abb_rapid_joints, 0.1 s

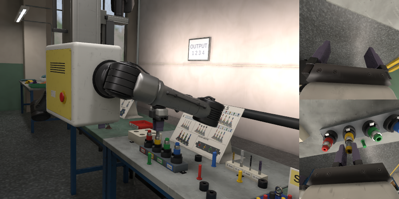R joints 71 15 -82 108 73 -98 100, 416 23 152, 0 0 -100, -17 -99 0, 18. L joints -20 53 12 144 60 -110 38, 257 369 118, 0 0 -100, 0 -100 0, 94. Torso joints 350. Base. Camera -395 -918 458, 62 78 -13, 78 -62 4
T_ROB_R: MoveAbsJ [70.7,14.9,-82.5,108.1,73.0,-97.9,100.3], vmax, fine, tool0;
T_ROB_R: g_MoveTo 17.8;
T_ROB_L: MoveAbsJ [-19.7,53.4,11.6,143.8,59.6,-110.4,38.0], vmax, fine, tool0;
T_ROB_L: g_MoveTo 94.0;
Set_torso [350.3];
Set_base [0.0,0.0,0.0];

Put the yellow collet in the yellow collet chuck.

T_ROB_R: MoveAbsJ [69.4,15.0,-83.4,107.4,71.3,-96.8,99.7], vmax, fine, tool0;
T_ROB_R: g_MoveTo 9.9;
Set_base [0.1,0.1,0.0];
